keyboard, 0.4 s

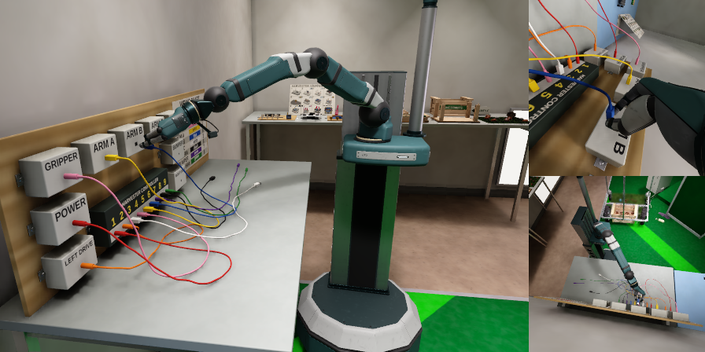R -335 221 994, -86 48 18, -21 0 -98, 3, tips 15 34 124, 16 58 125, 7 45 63. Base. Camera 491, 0 31 95, 100 1 0

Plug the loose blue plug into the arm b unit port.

> a9 r3 w2 l1 x3
